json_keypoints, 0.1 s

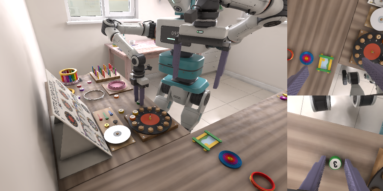R 379 -74 14, 0 0 -100, 26 97 0, 44. L 520 300 317, 0 0 -100, 9 -100 0, 128. Base. Camera 1020 494 537, -67 -56 -49, -64 77 1
{"right": {"points": [379.3, -73.9, 134.4, 370.6, -104.8, 14.4, 387.3, -42.5, 14.4]}, "left": {"points": [520.4, 300.4, 436.6, 526.9, 226.7, 316.5, 513.8, 374.1, 316.6]}, "base": [0.0, 0.0, 0.000]}

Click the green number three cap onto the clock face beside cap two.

{"right": {"points": [379.0, -74.0, 134.6, 373.8, -92.4, 14.6, 383.7, -55.2, 14.6]}, "left": {"points": [520.2, 300.4, 436.4, 526.6, 226.8, 316.3, 513.5, 374.2, 316.4]}}
